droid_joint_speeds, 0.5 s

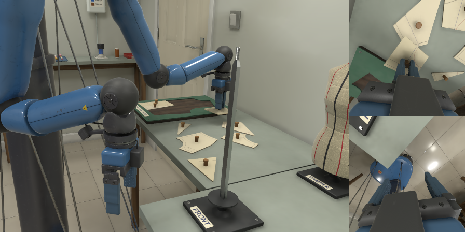R joints 8 -27 137 0 -110 -8, 260 -240 73, 0 0 -100, 0 -100 0, 94. L joints 40 18 91 1 -109 -67, 437 509 74, 1 0 -100, -46 -89 0, 14. Torso joints 658. Base. Camera 470 -786 456, -17 93 -32, 98 19 3

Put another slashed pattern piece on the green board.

[0.00, 0.00, 0.00, 0.00, 0.00, 0.00, 0.00, 0.52, 0.01, -0.01, -0.02, -0.01, -0.60, 1.00, 0.000, 0.000, 0.000, 0.000]
